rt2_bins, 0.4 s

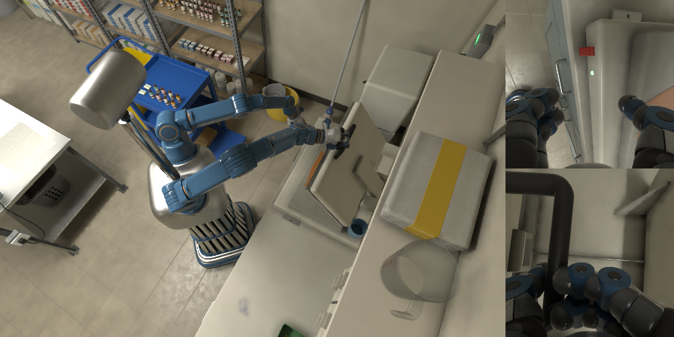R 743 -146 1424, 93 -29 -23, 19 -15 97, 9, tips 0 -52 117, 15 -20 88, -12 -21 78. L 684 201 1038, 33 -32 -89, 63 -63 46, 66, tips 0 45 116, 15 -43 117, -15 -43 117. Camera 297 -636 2383, 3 45 -89, 96 -26 -9

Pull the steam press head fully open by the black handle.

0 147 107 142 131 129 131 254 128 128 128 128 128 128 127 128 127 128 128 128 128 128 128 109 128 128 128 128 128 128 128 128 128
